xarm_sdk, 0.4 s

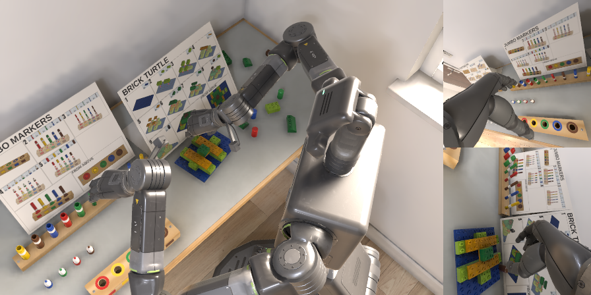R 389 -227 145, 14 -33 -93, 89 45 -3, 28, tips 15 17 124, 15 77 126, 6 43 74, -10 40 66, -21 39 60. L 470 136 336, 0 0 -100, -100 0 0, 96, tips 15 12 123, 21 -106 124, 4 -106 125, -13 -107 122, -28 -104 102. Base. Camera 93 596 1455, 14 -51 -85, -95 -32 4
right.set_servo_cartesian([388.9, -227.2, 145.2, -178.4, 21.2, 117.4])
right.set_gripper_position(252)
right.move_thumb(15.0, 16.8, 124.2)
right.move_index(15.0, 77.1, 125.9)
right.move_middle(6.2, 43.4, 74.1)
right.move_ring(-9.6, 40.2, 65.8)
right.move_little(-21.3, 38.8, 59.8)
left.set_servo_cartesian([469.7, 135.7, 335.8, 179.9, 0.0, -90.0])
left.set_gripper_position(850)
left.move_thumb(15.1, 12.0, 123.1)
left.move_index(21.1, -105.7, 124.2)
left.move_middle(4.0, -106.2, 125.3)
left.move_ring(-12.5, -106.9, 121.5)
left.move_little(-28.1, -104.4, 102.2)
base.move(0.0, 0.0, 0.0)

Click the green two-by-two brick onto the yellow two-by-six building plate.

right.set_servo_cartesian([398.1, -221.5, 81.5, -179.2, 31.4, 83.4])
right.move_thumb(15.4, 17.3, 124.2)
right.move_middle(5.8, 43.8, 73.8)
right.move_ring(-9.7, 40.3, 65.2)
right.move_little(-20.8, 38.9, 59.1)
left.set_servo_cartesian([471.0, 136.3, 335.0, 179.9, 0.0, -90.0])
base.move(-0.1, 0.0, 0.0)
